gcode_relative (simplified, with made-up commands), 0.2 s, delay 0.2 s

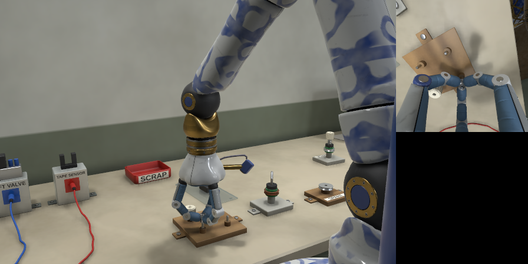R 401 85 37, 0 0 -100, -56 83 0, 8, tips 0 -12 131, 10 5 131, -11 6 131. Base. Camera -187 387 379, 87 -44 -23, -45 -89 -3

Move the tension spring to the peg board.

G91 G1 X0.0 Y-0.1 Z-4.7 A0.0 B0.0 C0.0 S0.0
